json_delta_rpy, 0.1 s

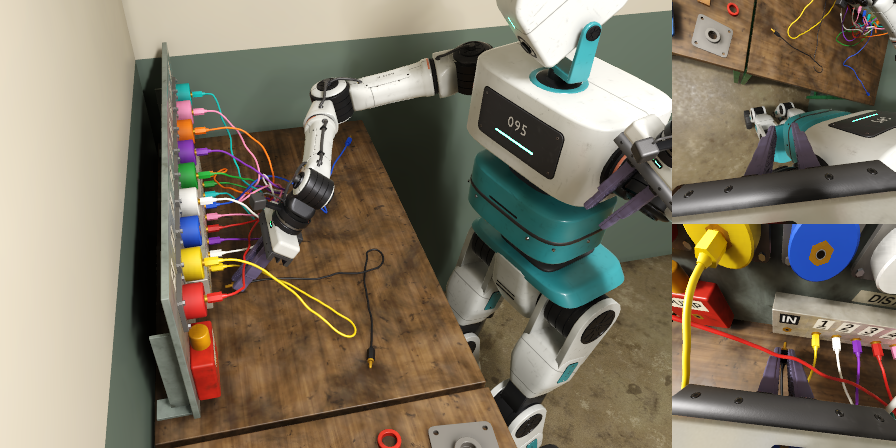R 647 -175 71, 58 -17 -80, -29 -96 -1, 12. L 164 221 339, 3 -41 -91, 4 -91 41, 28. Base. Camera 896 660 953, -37 -66 -65, -87 49 0

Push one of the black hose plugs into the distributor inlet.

{"right": {"position": {"x": 6.0, "y": -1.8, "z": 0.3}, "rotation": {"roll": 0.0, "pitch": 0.0, "yaw": -0.3}, "grip": 0.00}}
